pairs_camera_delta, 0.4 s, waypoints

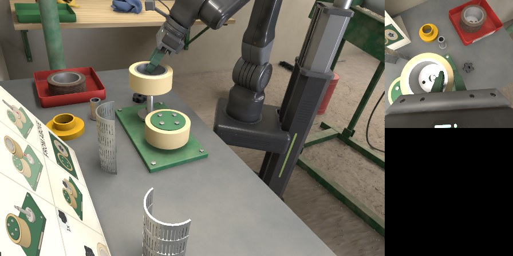R -124 -180 833, -58 71 40, -14 -57 81, 23. Camera 494, 11 -82 -56

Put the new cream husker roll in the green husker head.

position x=-4 y=+34 z=+22 rotation rx=-0.8 ry=-0.2 rz=+0.4 grip=-23
